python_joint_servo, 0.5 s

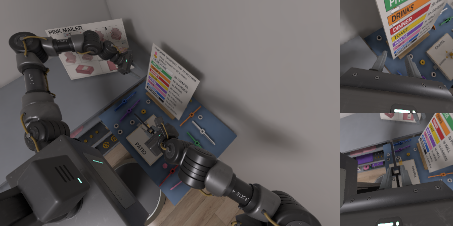R joints 109 24 -80 135 -49 3 -57, 346 43 337, 0 71 -71, 100 0 0, 22. L joints 112 72 -122 105 -39 15 -102, 548 402 174, 41 -49 -77, -76 -65 0, 50. Torso joints 678. Base. Camera 267 -131 961, 28 26 -92, 72 -69 2
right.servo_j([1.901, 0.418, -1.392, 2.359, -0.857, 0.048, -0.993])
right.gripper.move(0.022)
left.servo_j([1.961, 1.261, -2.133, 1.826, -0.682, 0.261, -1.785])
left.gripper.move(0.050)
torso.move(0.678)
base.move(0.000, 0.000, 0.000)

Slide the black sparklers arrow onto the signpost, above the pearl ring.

right.servo_j([1.907, 0.398, -1.388, 2.373, -0.858, 0.031, -0.963])
right.gripper.move(0.001)
